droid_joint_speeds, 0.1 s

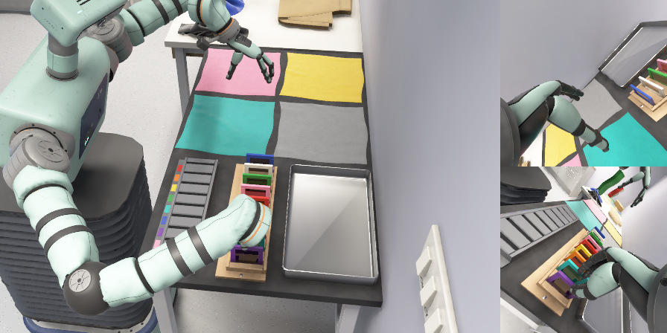R joints 66 69 -31 90 145 -105 -23, 539 -262 104, 0 0 -100, -1 100 0, 24, tips 13 21 105, 18 57 105, 4 58 105. L joints 109 69 -57 122 117 -116 116, 500 136 233, 0 0 -100, -100 0 0, 81, tips 13 10 103, 18 -89 104, 3 -90 105. Torso joints 137. Base. Camera 628 -935 973, -8 71 -70, 99 11 0

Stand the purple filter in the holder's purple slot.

[0.00, -0.01, 0.00, -0.02, 0.00, 0.00, -0.02, 0.71, 0.000, 0.000, 0.000, 0.000, 0.000, 0.000, 0.000, 0.000, 0.000, 0.00, 0.00, 0.00, 0.00, 0.00, 0.00, 0.00, 0.00, 0.000, 0.000, 0.000, 0.000, 0.000, 0.000, 0.000, 0.000, 0.000, 0.000, 0.000, 0.000, 0.00]
